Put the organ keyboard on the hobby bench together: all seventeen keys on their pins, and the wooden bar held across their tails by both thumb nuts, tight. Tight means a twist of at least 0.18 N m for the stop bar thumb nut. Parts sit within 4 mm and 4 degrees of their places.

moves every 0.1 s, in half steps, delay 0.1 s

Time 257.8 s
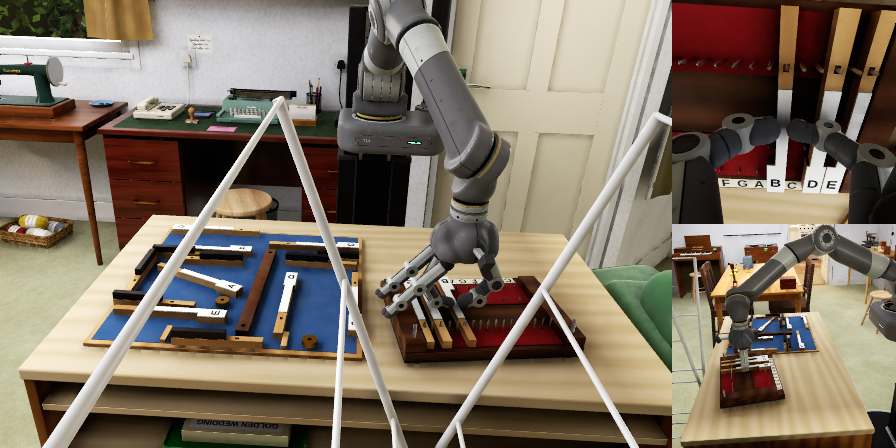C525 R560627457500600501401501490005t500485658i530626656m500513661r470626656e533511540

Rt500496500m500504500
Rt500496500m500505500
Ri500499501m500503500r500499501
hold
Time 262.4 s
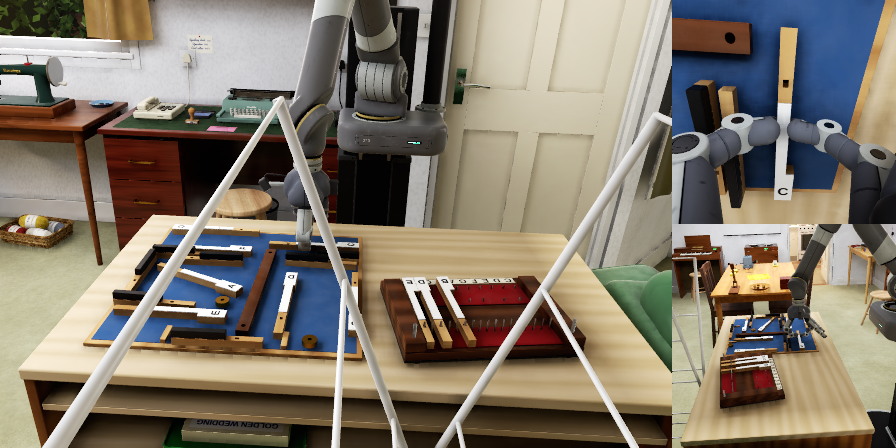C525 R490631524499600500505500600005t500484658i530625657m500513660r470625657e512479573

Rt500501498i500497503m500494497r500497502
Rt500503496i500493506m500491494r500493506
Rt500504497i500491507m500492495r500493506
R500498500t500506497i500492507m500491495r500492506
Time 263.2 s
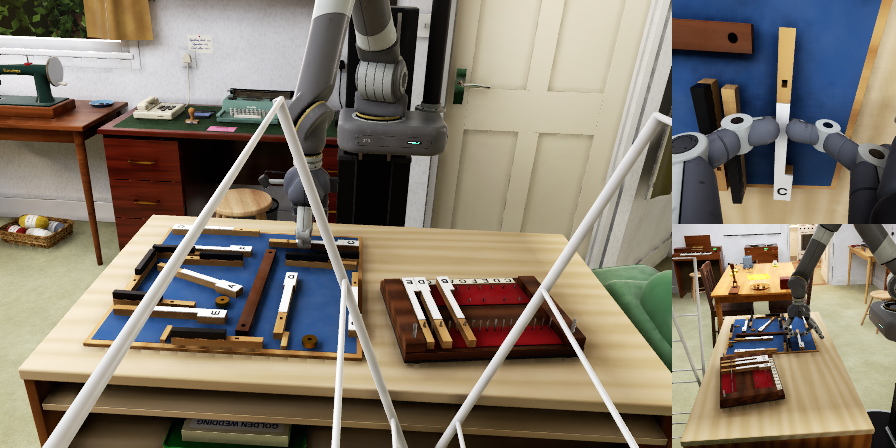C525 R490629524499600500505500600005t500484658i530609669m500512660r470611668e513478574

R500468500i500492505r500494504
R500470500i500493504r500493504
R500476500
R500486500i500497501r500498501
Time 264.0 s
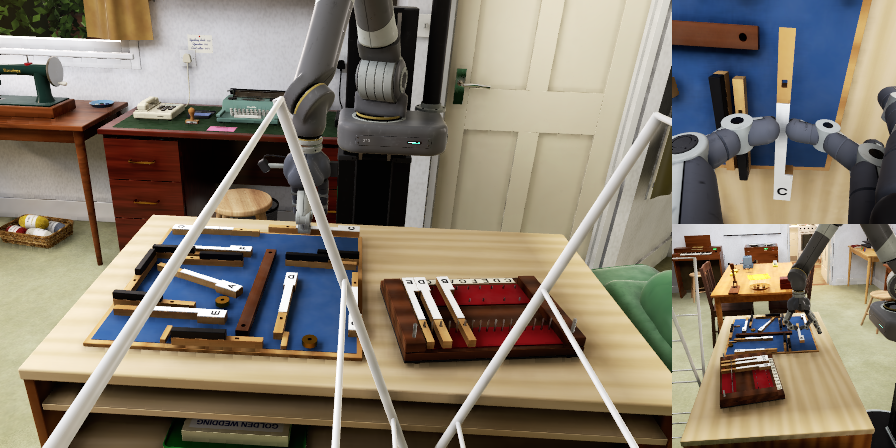C525 R490621524499600500505500600005t500484658i530597675m500512660r470600675e516474579

Ri500506497r500506497
Ri500506497
Ri500506497r500506497
Ri500506497r500506496
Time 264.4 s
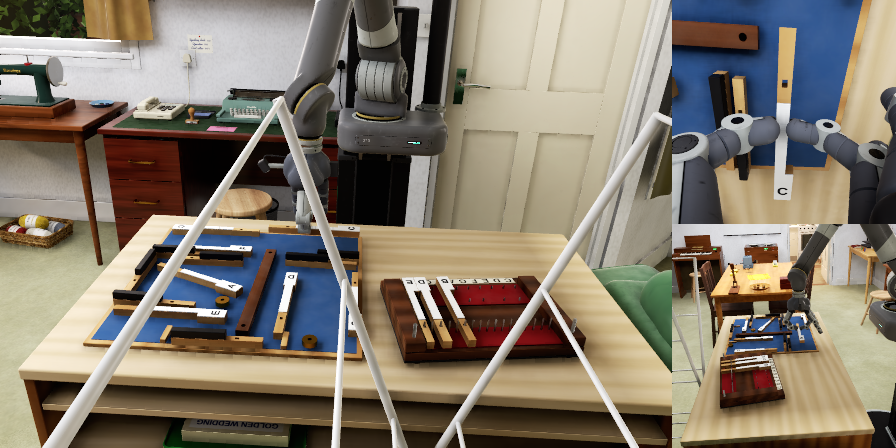C525 R490621524499600500505500600005t500484658i530600673m500512660r470605672e516474579

Ri500506497r500505497
Ri500506497
Ri500506496r500504497
Ri500506496
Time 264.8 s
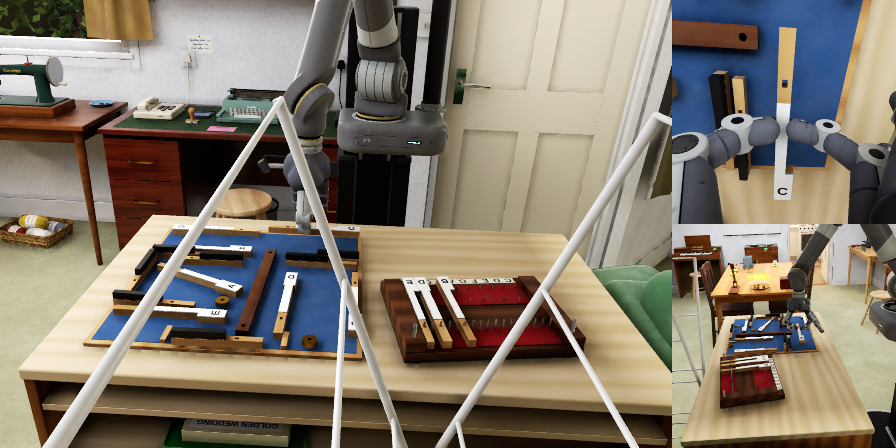C525 R490621524499600500505500600005t500484658i530607670m500512660r470611668e516474579

hold
hold
R503492497500498500500i500513490r500506496
R510482491500492500500e500494511
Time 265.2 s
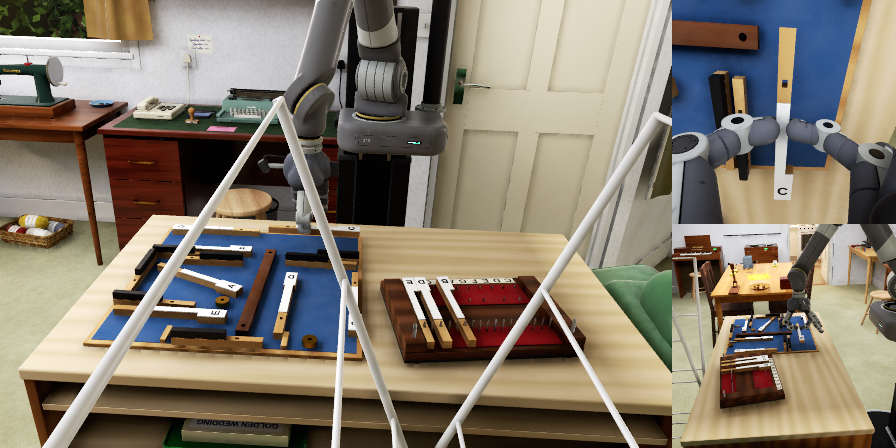C525 R490621524499600500505500600005t500484658i530612666m500512660r470608670e516474579

R524470476500482500500i500510492
R536462459500472500500i500506495r500506496
R554470443500462500500r500506495
R566486431501452498500r500506495
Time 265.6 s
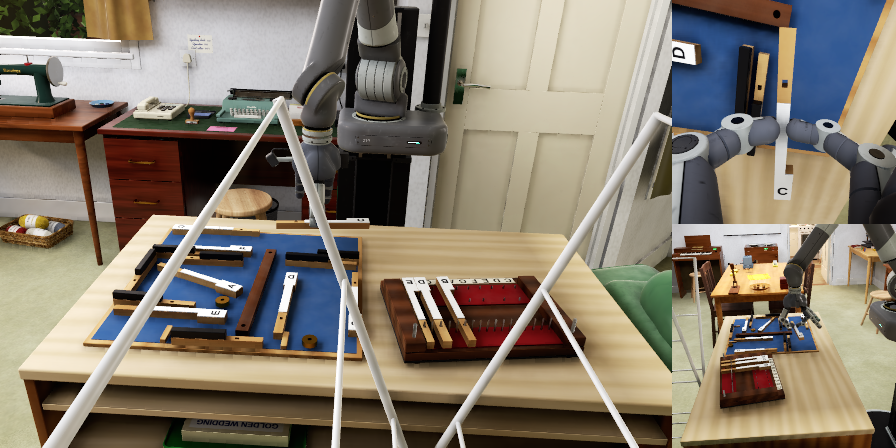C525 R497614517499600500488500599005t500484658i530625656m500512660r470615665e517473581

R570496426501448498500
R571500424498448499500
R572500427498448499500
R572500427498448499500
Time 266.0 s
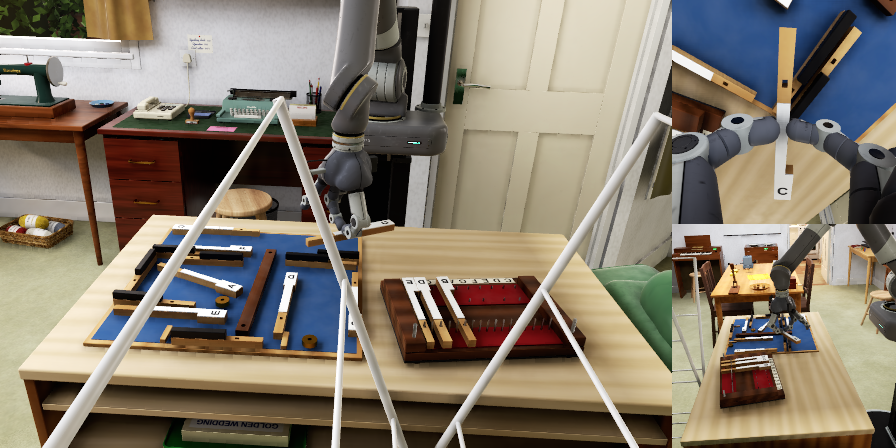C525 R512613500500600500450500587005t500484658i530627655m500512660r470620661e520477574

R571500424499448497500e502532455
R571500424499448497500e501536454
R571500424498448499500e508540453
R573500425498448499500
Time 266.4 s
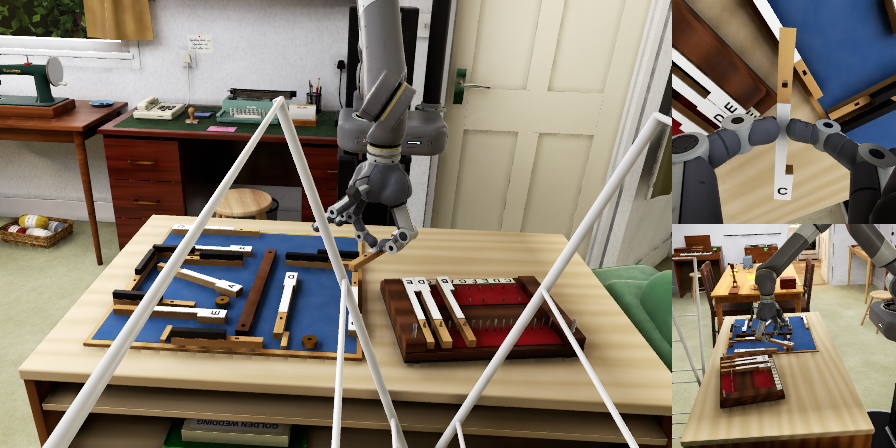C525 R528613484501600500420500560005t500484658i530627655m500512660r470620661e521484564

R573500425498448499500
R570500426498448499500
R569502428499448497500
R567506429497450497500
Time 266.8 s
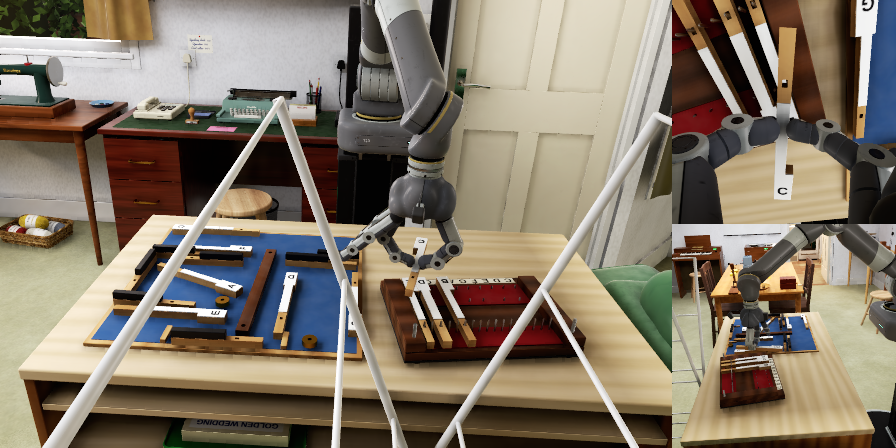C525 R544613467501600501403501523005t500484658i530627655m500512660r470620661e526494552

R555518439496458498500
R545528454498468499500
R528526471498480499500
R513516486498492499500
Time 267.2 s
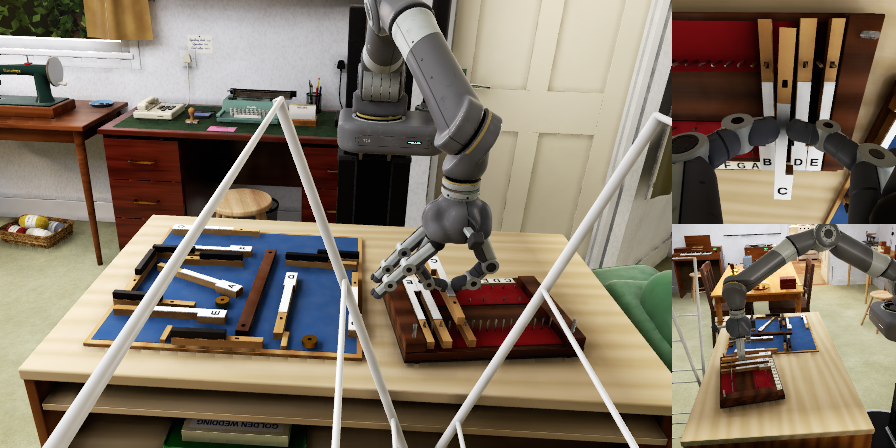C525 R556618455502600501400502493005t500484658i530627655m500512660r470620661e531508542

R503506497498498499500
hold
hold
R498500499
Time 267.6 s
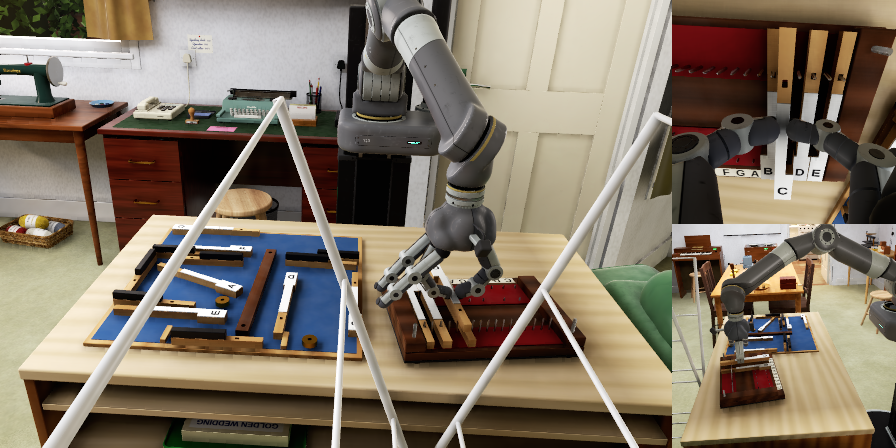C525 R557620454502600500400502491005t500484658i530627655m500512660r470620661e532510541

R498504499
R500510500
R500512500
R499516502
